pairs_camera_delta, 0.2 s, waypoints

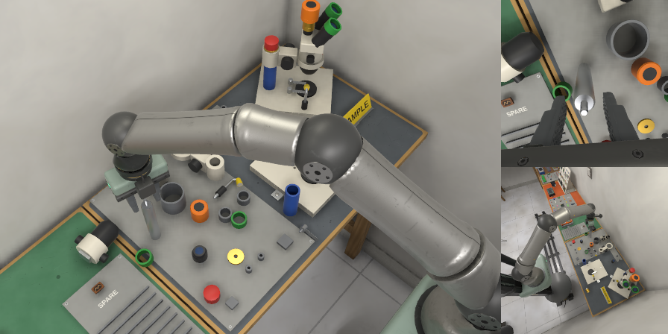R -216 68 1119, -1 56 83, 85 -44 30, 39. Base. Camera 1118, 1 -56 -83

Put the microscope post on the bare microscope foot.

position x=+0 y=+15 z=+21 rotation rx=-0.5 ry=-0.3 rz=+0.1 | base forward=+0 left=+0 turn_left=+0.0
